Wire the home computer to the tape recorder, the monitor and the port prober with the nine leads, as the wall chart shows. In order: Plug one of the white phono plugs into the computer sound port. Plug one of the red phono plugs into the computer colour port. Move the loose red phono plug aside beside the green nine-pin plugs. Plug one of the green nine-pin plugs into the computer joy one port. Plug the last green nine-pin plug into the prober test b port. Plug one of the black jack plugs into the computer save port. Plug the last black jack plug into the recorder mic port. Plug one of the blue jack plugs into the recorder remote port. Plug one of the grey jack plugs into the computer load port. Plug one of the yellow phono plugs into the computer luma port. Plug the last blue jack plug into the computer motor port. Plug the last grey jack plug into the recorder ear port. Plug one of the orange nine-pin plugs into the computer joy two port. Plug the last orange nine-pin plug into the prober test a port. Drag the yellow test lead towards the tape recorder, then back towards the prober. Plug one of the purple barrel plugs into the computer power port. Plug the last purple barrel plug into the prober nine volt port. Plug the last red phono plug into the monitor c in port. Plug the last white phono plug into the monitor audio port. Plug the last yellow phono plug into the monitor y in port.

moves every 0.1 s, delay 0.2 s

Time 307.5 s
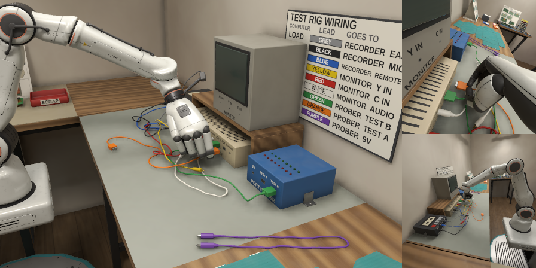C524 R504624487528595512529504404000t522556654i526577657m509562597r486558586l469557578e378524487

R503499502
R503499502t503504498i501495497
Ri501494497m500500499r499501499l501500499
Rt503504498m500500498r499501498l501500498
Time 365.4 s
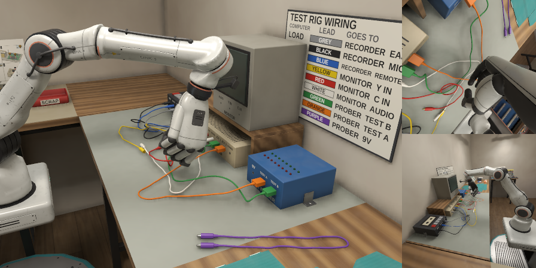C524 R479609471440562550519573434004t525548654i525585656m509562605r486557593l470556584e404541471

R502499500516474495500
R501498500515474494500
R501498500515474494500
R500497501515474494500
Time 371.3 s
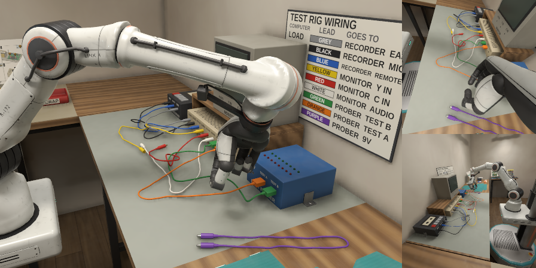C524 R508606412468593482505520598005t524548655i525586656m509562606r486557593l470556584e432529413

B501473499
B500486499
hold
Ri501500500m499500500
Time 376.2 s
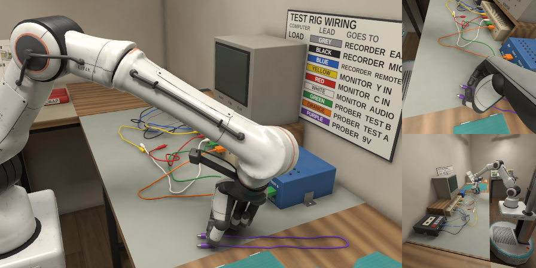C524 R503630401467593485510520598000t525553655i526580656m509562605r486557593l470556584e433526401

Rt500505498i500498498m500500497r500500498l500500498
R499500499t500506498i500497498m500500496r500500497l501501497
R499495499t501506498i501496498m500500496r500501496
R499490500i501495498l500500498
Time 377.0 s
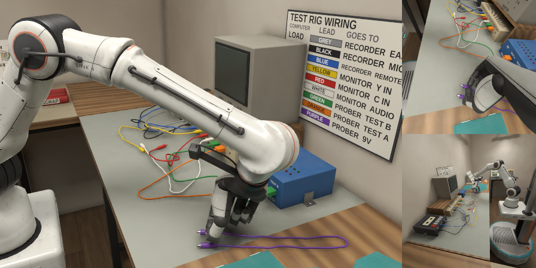C524 R503626401467593484510520597000t525553654i526579656m509562600r486558589l470556580e432524401

R499488504t501509496i502492495m500500496r500501497l500501497
R499492503i502491495m500501496r500501497
Rt501510496i502490495r500501497l500501498
R499499500
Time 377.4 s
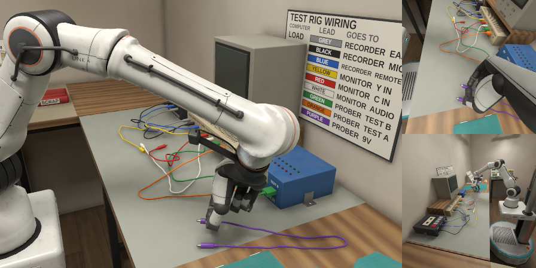C524 R503620402467593484510520597000t525553654i527578656m509562594r486559584l469558576e430523402

R499499500t501511495i502489494m500500498r499501498l500501498
hold
Rm500501498r500501498
hold
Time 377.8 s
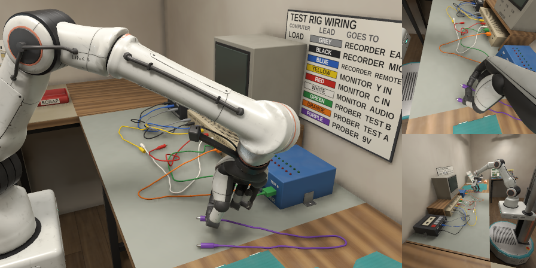C524 R503620402467593484510520597000t525553655i527578657m509563592r486560582l469559574e430523402

hold
R500500498500498500500
R501500496500497500500
hold
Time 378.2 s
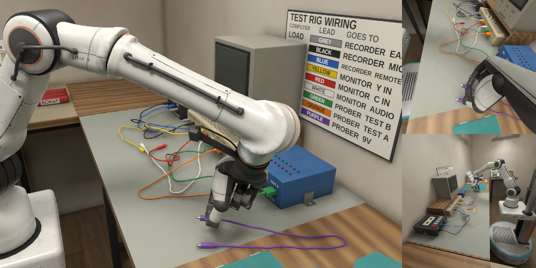C524 R503620402467593484509520598000t525553655i527578657m509564590r486561580l469559573e431523402

R499499501500501500500
R497498505500503500500
R495497507500506500500
R494496510500508499500
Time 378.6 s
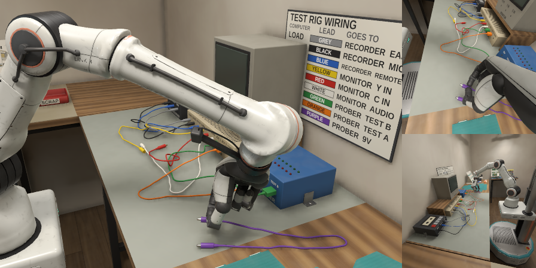C524 R503620402466593484509520598000t525553655i527578657m509564590r486561580l469559573e431523402

R493496512500510499500t501512494i501488493m500500499l501500499
R493495514500512500500t502515493i502485491
R492494516500514500500t502517491i503483489
R492493518500516499500t502519490i504481488
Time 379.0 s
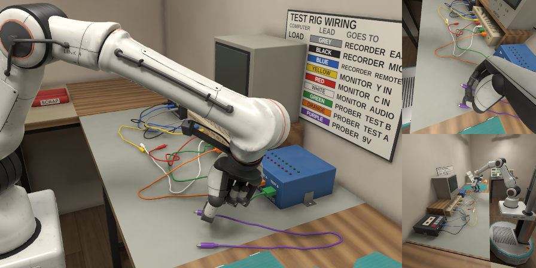C524 R501619408464593489524521595000t525553655i526578657m509564589r486561580l469559572e425519404

R491494518500516499500t502519489
R491494519501517499500t502520489i502480487m500500501l500500501
R491494519501518499500t503520489
R492494519500520499500i504479486m500499501r499500501
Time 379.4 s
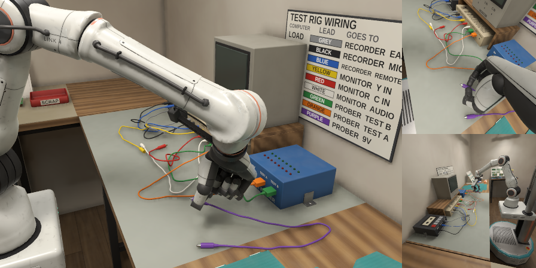C524 R498616416463593498546521586000t525554655i527578657m509564589r486561580l469559572e416514406

R492496520500520499500t503521488
R492497520501520499500
R492497520501521499500t503522487i505478485r500500499
R493497519500521499500
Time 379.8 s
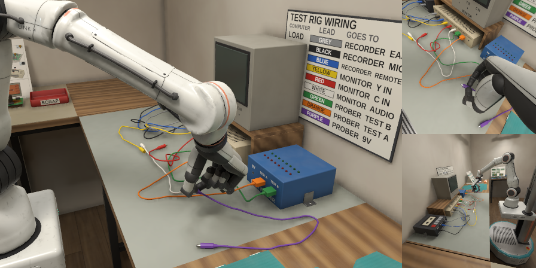C524 R495615425464593509570521569000t525554655i526578657m509563590r485560581l468559573e404509410

R494497519500521499500t503523486i505477484m500501499r500501499
R495497519500521499500
R495498519500522499500
R496498518500521499500
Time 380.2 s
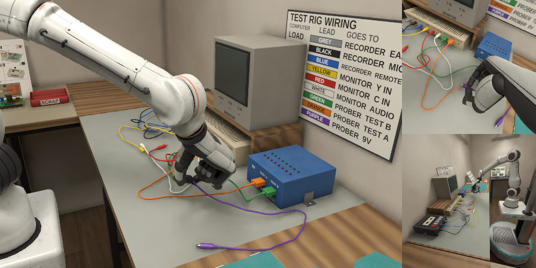C524 R493614434469593520588520543000t525554654i526578657m509564589r486561580l468559573e392507413

R497498518500521499500
R498498518500521500500
R498498518500521500500
R498499518500520499500
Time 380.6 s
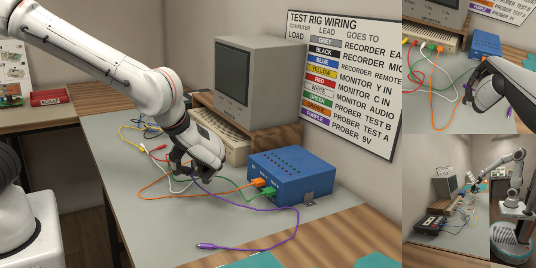C524 R492614443477593529597520513000t525554654i526578657m509564589r486561580l468559573e381506414

R498499517500519499500
R499499515500518500500
R499499515500518500500
R500499515500517500500
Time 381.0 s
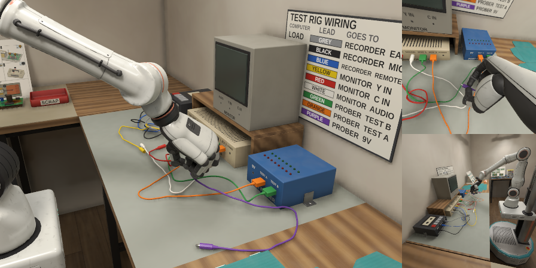C524 R492614450486593534597520484000t525554654i526578657m509564589r486561580l468559573e375506414

R500500515500517500500
R501501515501518500500
R501501516501518500500
R501501516500517500500
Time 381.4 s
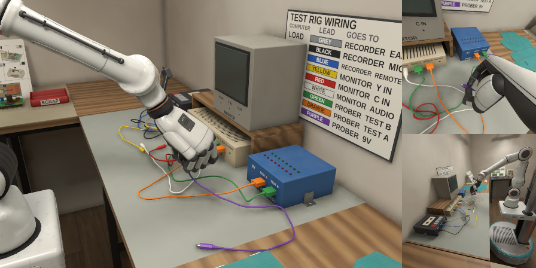C524 R492614457495593536589520460000t525554654i526578657m509564589r486561580l468559573e374506413

R502501515500517500500
R503501514500517500500
R503502514500516500500
R503502514501516500500
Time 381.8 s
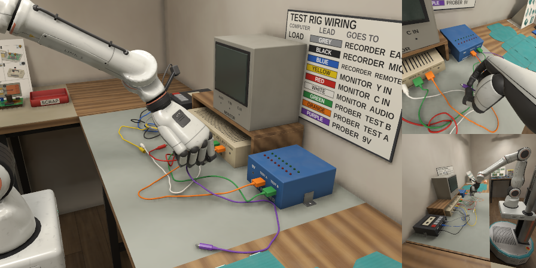C524 R494614463505593536576520438000t525554654i526578657m509564589r486561580l468559573e378506414

R503502514501516500500
R508501516501514499500
R514499519501512497500
R517503520501512495500
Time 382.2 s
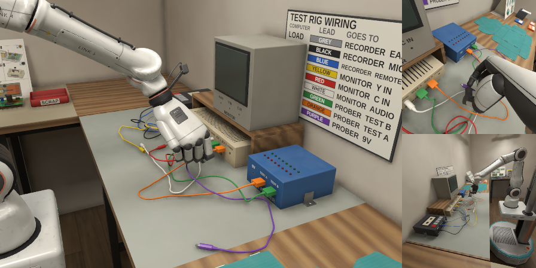C524 R496615470514593535560520423000t525554654i526578657m509564589r486561580l468559573e385506419

R517510518501514493500
R518514515501513493500
R518512511501508495500
R516509507501504498500
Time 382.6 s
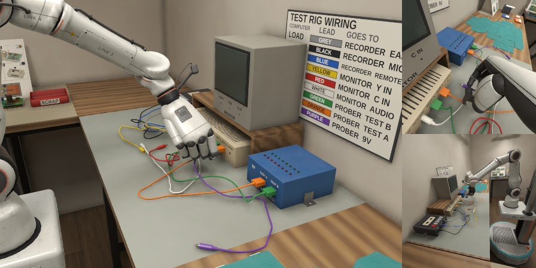C524 R505619478529591531545516412000t525554654i526578657m509564589r486561580l468559573e396508428

R513507505501502499500
R508504503
hold
R500498499
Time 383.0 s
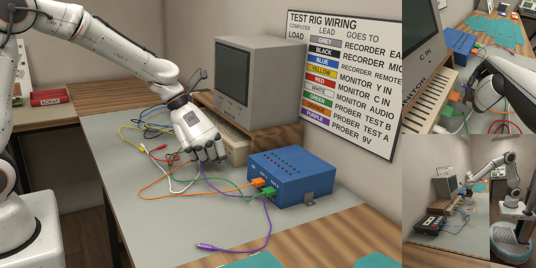C524 R511622480532590530542516410000t525554654i526578657m509564589r486561580l468559573e402511433

hold
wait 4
R500499499
hold
hold
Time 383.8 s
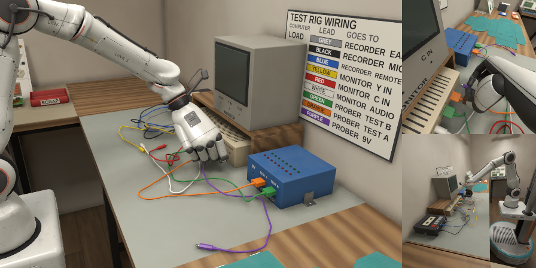C524 R511622480532590531542516411000t525554654i526578657m509564589r486561580l468559573e402510432

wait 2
R501500499501499505500
R503501500501499510500
R504500500502499511500
R503500500502499509500t503523487i505476483l501500499
R503499500501499505500
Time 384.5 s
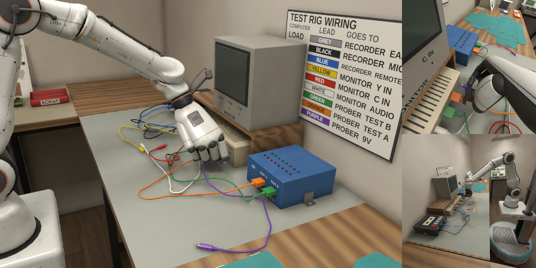C524 R512622481523592532541520411000t525554654i526578657m509564589r486561580l468559573e405512433

R502499501
R501499500
hold
hold
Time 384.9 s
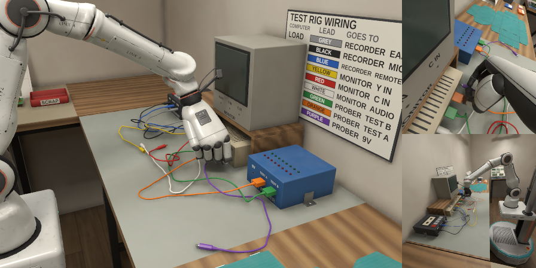C524 R513623481517593533541524412000t525554654i526578657m509564589r486561580l469559572e407512434

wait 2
R499498499
R500497500
hold
R501499500
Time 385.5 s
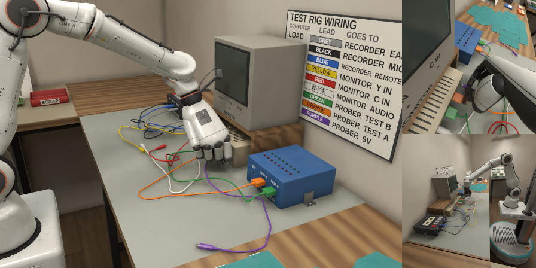C524 R513622481517593533541524412000t525554654i526578657m509564589r486561580l469559572e407512434

R502499500
R502499501
R502499501
R503499501
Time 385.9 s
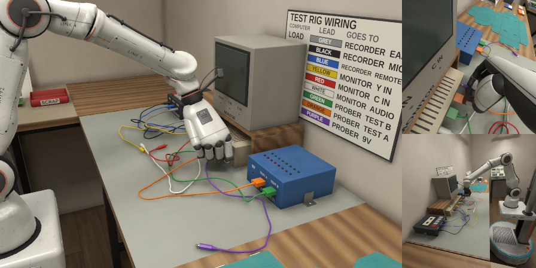C524 R514622482517593533541524412000t525554654i526578657m509564589r486561580l469559572e407513434

R503499501
R503499501
hold
hold
hold
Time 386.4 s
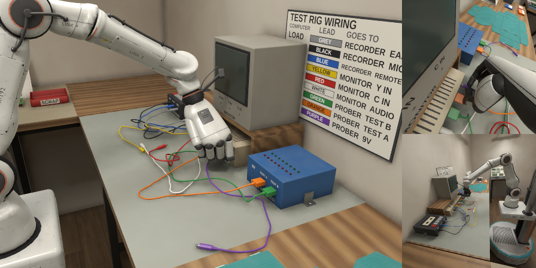C524 R514622482517593533540524412000t524554654i526578657m509564589r486561580l469559572e408513435

R504499501t504528484i507472479
R506499502501500499500t504529483i507471478
R507499503t505529482
R508499504i507470477
R510499505500499499500i507471478
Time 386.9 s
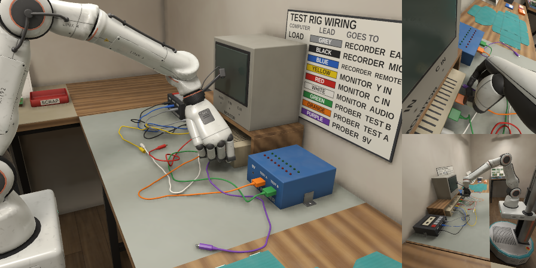C524 R515622482517592534540525412000t523554654i526578657m509564589r486561580l469559572e408513435

R511498505i507470477
R508498504t508530481i507471479
R508498504
hold
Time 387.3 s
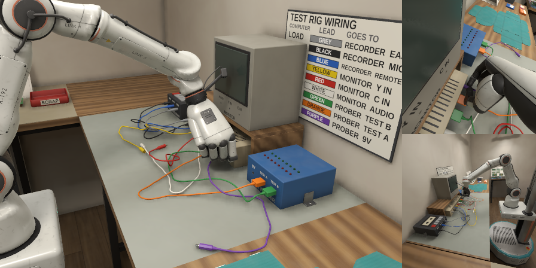C524 R516622483517592534541525412000t521554654i526579657m509564589r486561580l469559572e410514435

hold
R504499501t504516492i503484491
R500500499t501500500i500499500
Rt500499500i500501500
R499500500499500500500t500498500i500502500
R496501499497500498500t500498500i500502500
